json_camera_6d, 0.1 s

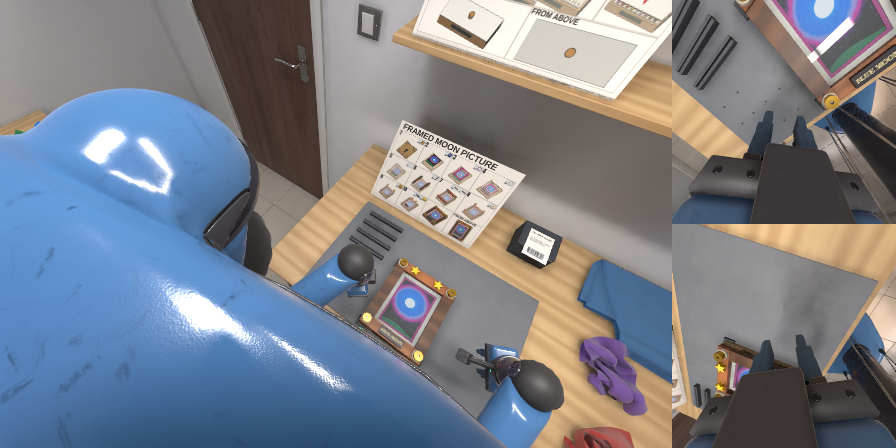R 370 346 654, 14 33 93, -16 94 -30, 34. L 63 173 744, 9 42 90, -1 91 -42, 31. Base. Camera 862, 0 -51 -86
{"right": {"position": [0.370, 0.346, 0.654], "rotation": [0.977, 0.103, -0.187, -0.157, 0.940, -0.304], "gripper": 0.034}, "left": {"position": [0.063, 0.173, 0.744], "rotation": [0.996, -0.032, -0.089, -0.008, 0.909, -0.418], "gripper": 0.031}, "base": [0.000, 0.000, 0.000]}

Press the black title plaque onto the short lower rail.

{"right": {"position": [0.370, 0.346, 0.654], "rotation": [0.977, 0.103, -0.187, -0.157, 0.939, -0.305], "gripper": 0.034}, "left": {"position": [0.031, 0.139, 0.767], "rotation": [0.972, -0.234, -0.031, 0.204, 0.899, -0.388], "gripper": 0.031}, "base": [0.000, 0.000, 0.000]}
